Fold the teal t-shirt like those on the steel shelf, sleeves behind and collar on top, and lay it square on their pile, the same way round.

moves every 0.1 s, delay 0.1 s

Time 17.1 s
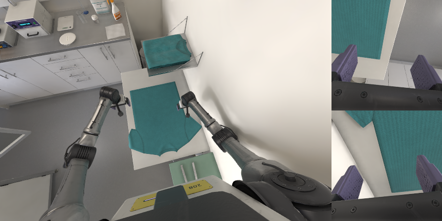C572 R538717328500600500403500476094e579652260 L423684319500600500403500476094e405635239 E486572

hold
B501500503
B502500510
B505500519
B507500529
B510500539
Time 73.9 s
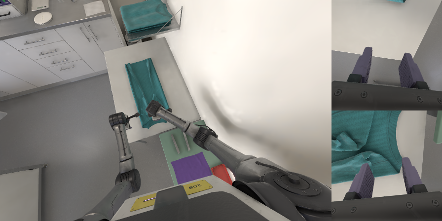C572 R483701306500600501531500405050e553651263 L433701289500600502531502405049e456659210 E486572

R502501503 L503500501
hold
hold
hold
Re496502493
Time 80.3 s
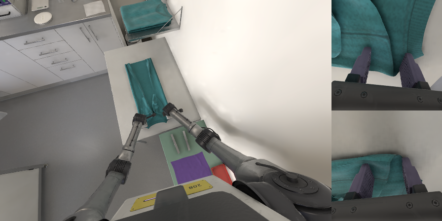C572 R506733315498600505532505406050e557653258 L456733298499600506532506405052e443657220 E486572

R501503498500500500493 L500502499500500500490
R500504500 L499502501500500500490
R499504503501500500490 L498502503501500501490
R499503504 L498502505
R499503503502500500490 L498502504502500501490
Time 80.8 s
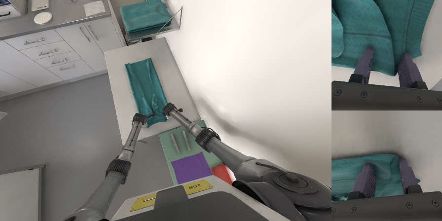C572 R505733317498600506532506406040e556653259 L455733299498600506532507405042e443656221 E486572

R500503503 L499502503502500501490
R500503502501500500490 L499502502501499501490
R500503503501500500490 L499502503501499500490
R500503503502500500493 L498502504501500500490
R500503502 L498502503501500501490
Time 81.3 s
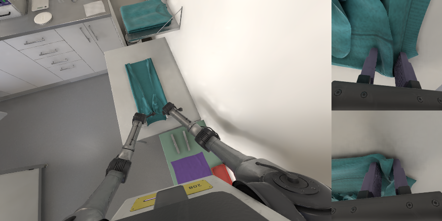C572 R504733319497600509532509406018e555652260 L455733301498600508532509406032e443656222 E486572

R500503502501500500492 L498502503502500501490
R500503503501500501500 L499502503502500501490
R500503502501500500494 L498503502501500501490
R501503502501500500500 L499503502501500501490
R501503501501500500500 L499502501501500501490
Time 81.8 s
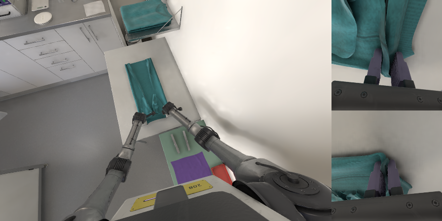C572 R504733320496599511532511406008e555652261 L454733303497599511532512406014e443656223 E486572

L499503499500500500493
L499503499500500500494
L499503499500500500495
hold
R502504499
hold
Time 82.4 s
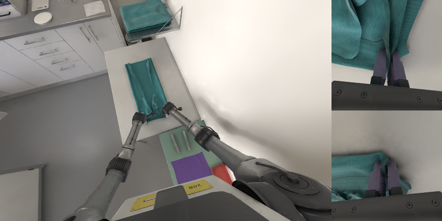C572 R504733321496599511532512406008e555652260 L454733303497599512532512406007e443656223 E486572

R502503499
L499502499
hold
hold
hold
L500503499
hold
hold
hold
R502504499
hold
R502503499 L499502498
hold
L500503499
hold
hold
hold
hold
R502504499
hold
R502503499
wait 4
R502504499 L499502499
hold
R502503499
L500503499
hold
hold
R502504499
hold
R502503499
hold
hold
L500502499
hold
hold
L499503499
hold
hold
R502504499
hold
R502503498 L500503497
R503503497
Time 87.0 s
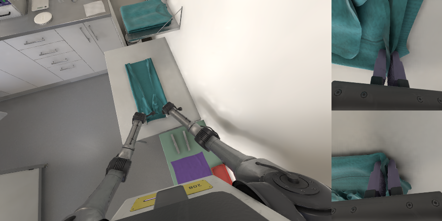C572 R504733321496599511532512406008e555652260 L454733303497599512532512406007e443656223 E486572

R503504497 L500503496
hold
L500503497
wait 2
R503501496500500500500 L500500497
R503497495 L501496496500500501500
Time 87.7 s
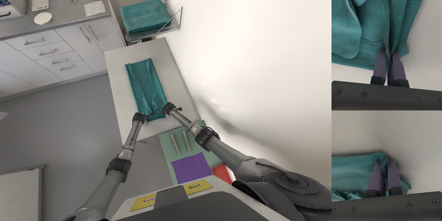C572 R504733320496599512532512406008e556653260 L454733303497599512532512406007e443656222 E486572

R503492495501500500500 L501491496501500501500
R502487496502500500500 L501487496
R502484496502500500500 L500483497502500501500
R502481495502500500500 L501481496502500501500
R502478495502500500500 L501479495502500501500
